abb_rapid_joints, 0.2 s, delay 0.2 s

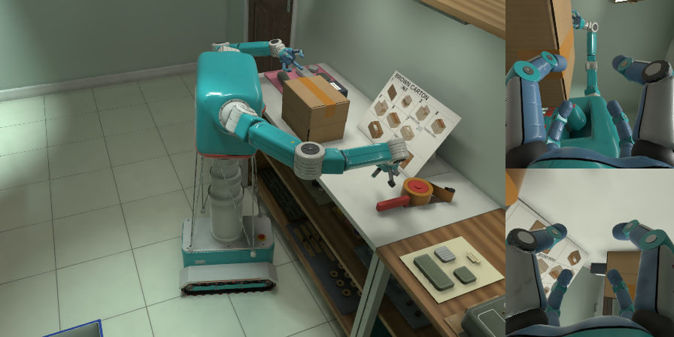R joints 70 72 -60 69 -53 76 55, 564 -366 126, 13 62 -77, -70 61 37, 67, tips 0 -40 123, 40 0 123, 0 40 123, -40 0 123. L joints -14 70 20 125 -21 49 -31, 344 290 235, 31 -95 5, 66 25 71, 66, tips 0 40 123, 40 0 123, 0 -39 123, -39 0 123. Torso joints 349. Base. Camera -42 -1612 1112, 8 78 -61, 100 -9 2
T_ROB_R: MoveAbsJ [70.0,72.4,-59.9,68.7,-52.6,76.4,54.7], vmax, fine, tool0;
T_ROB_R: g_MoveTo 66.5;
T_ROB_R: Set_thumb [0.0,-40.2,123.2];
T_ROB_R: Set_index [40.0,0.0,123.1];
T_ROB_R: Set_middle [0.0,39.8,123.1];
T_ROB_R: Set_ring [-39.6,0.0,123.0];
T_ROB_L: MoveAbsJ [-14.0,70.2,20.2,125.5,-20.8,48.7,-31.3], vmax, fine, tool0;
T_ROB_L: g_MoveTo 65.6;
T_ROB_L: Set_thumb [0.0,40.0,123.3];
T_ROB_L: Set_index [39.8,0.0,123.0];
T_ROB_L: Set_middle [0.0,-39.0,122.8];
T_ROB_L: Set_ring [-39.4,0.0,123.4];
Set_torso [349.4];
Set_base [0.0,0.0,0.0];

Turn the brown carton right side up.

T_ROB_R: MoveAbsJ [64.3,68.7,-53.0,71.9,-45.1,79.7,31.6], vmax, fine, tool0;
T_ROB_R: g_MoveTo 67.1;
T_ROB_R: Set_thumb [0.0,-40.1,123.2];
T_ROB_R: Set_index [39.9,0.0,123.1];
T_ROB_R: Set_middle [0.0,40.4,123.6];
T_ROB_R: Set_ring [-39.9,0.0,123.0];
T_ROB_L: MoveAbsJ [-14.2,68.0,17.0,124.9,-22.7,49.4,-33.8], vmax, fine, tool0;
T_ROB_L: g_MoveTo 66.2;
T_ROB_L: Set_thumb [0.0,40.9,123.0];
T_ROB_L: Set_index [40.0,0.0,122.6];
T_ROB_L: Set_middle [0.0,-39.3,122.8];
T_ROB_L: Set_ring [-40.2,0.0,122.6];
